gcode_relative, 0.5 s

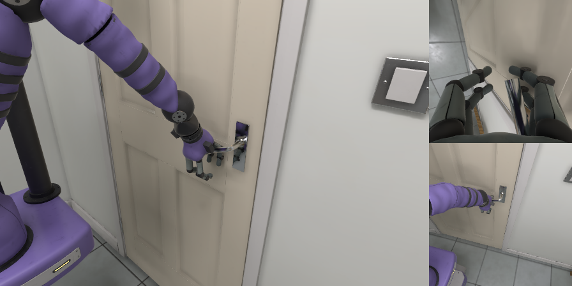R 251 505 927, 0 50 -87, -1 87 50, 28, tips 18 -22 146, 18 22 145, -18 24 145, -18 -23 145. Camera 663 -19 1332, -54 72 -44, 78 62 5

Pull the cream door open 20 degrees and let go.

G91 G1 X0.3 Y5.4 Z-25.7 A0.0 B0.0 C0.0 S35.8
M100 (thumb) 0.0 -9.6 3.0
M100 (index) 0.0 13.3 4.4
M100 (middle) 0.0 16.8 5.9
M100 (ring) 0.0 -12.6 5.2
